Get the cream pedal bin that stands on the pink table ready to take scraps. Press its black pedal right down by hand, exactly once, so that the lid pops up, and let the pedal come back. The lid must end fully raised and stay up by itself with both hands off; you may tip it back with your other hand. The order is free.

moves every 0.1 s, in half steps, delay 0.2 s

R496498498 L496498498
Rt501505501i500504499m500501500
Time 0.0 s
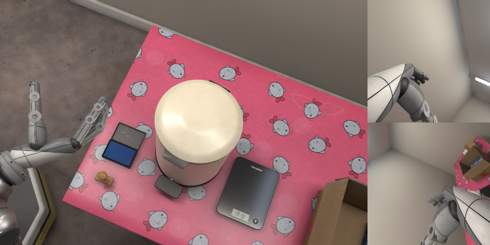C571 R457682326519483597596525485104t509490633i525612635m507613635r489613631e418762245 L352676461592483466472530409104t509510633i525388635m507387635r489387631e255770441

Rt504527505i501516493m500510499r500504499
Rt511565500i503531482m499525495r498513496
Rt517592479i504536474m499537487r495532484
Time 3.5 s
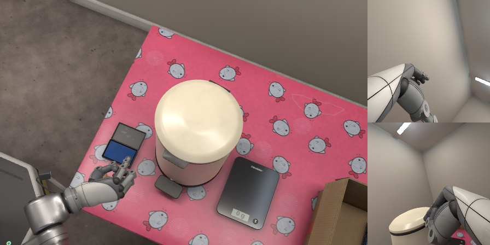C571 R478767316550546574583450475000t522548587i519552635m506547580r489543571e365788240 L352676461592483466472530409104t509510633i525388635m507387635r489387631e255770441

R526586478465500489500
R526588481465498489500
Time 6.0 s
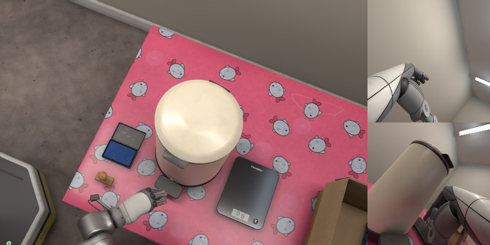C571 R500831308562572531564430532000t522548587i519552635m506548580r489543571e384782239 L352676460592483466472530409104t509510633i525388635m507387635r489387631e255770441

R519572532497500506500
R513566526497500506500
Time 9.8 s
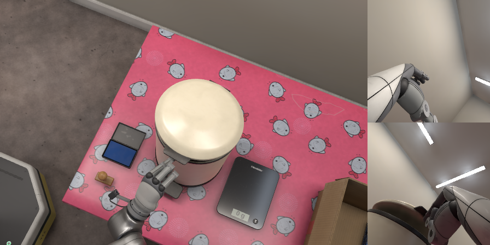C571 R508772321567508574505400506000t522547587i519549634m506548580r489543571e406769239 L352676460592483466472530409104t509510633i525388635m507387635r489387631e255770441

R523398544491500508500i499504501
R527400552488500511500i499504501e540446501
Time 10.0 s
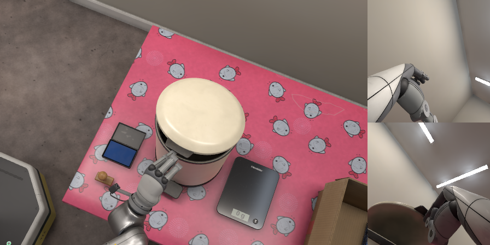C571 R510762324567510573507400507000t522547587i519549634m506548580r489543571e408764237 L352676460592483466472530409104t509510633i525388635m507387635r489387631e255770441

R534406559485500514500i499505502e549444511
R538414566484502512500i499505502e559438521
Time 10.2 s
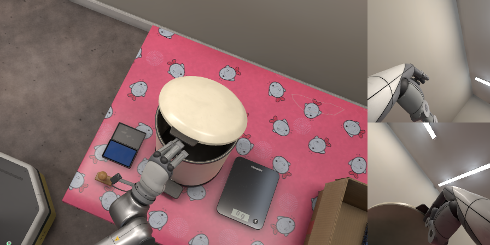C571 R513751329566515573510401511000t522547587i519549633m506548580r489543571e411758236 L352676461592483466472530409104t509510633i525388635m507387635r489387631e255770441

R540422572484502512500i499505502e566430532
R543432578484502515500i500501500e568428543
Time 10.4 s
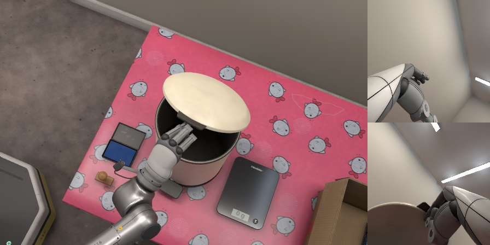C571 R517742336565523572516403517000t522547587i519552634m506548580r489543571e417751237 L352676460592483466472530409104t509510633i525388635m507387635r489387631e255770441

R547440582484502515500e571424554
R550448588484500515500e570418566
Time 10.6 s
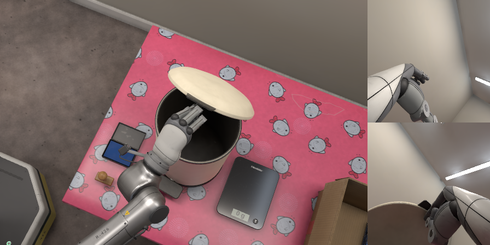C571 R522735344564531570521405523000t522547587i518554635m506548580r489543571e424743240 L352676460592483466472530409104t509510633i525388635m507387635r489387631e255770441

R551460589484500515500e567414577
R551472586484502512500e561410585 Le500498500
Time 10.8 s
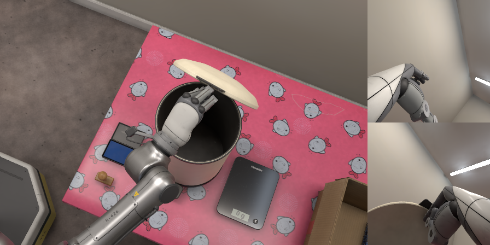C571 R527729354562539568526408529000t522547587i519549634m506548580r489543571e431734246 L352676460592483466472530409104t509510633i525388635m507387635r489387631e255770441

R545482573486502511500
R537488559488502508500i499505502
